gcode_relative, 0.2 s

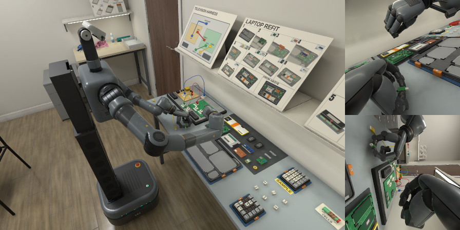R 604 -300 116, 71 30 -64, -24 95 19, 0, tips 13 47 105, 24 46 107, 6 44 75, -13 40 67. L 470 -211 11, 1 -44 -90, -92 35 -18, 0, tips 17 -34 107, 25 -54 109, 6 -45 64, -14 -43 57. Base. Camera -11 -1042 877, 33 71 -62, 89 -46 -6

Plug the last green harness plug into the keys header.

T2 G91 G1 X1.5 Y0.6 Z11.9 A-0.6 B-0.4 C1.0 S0.0
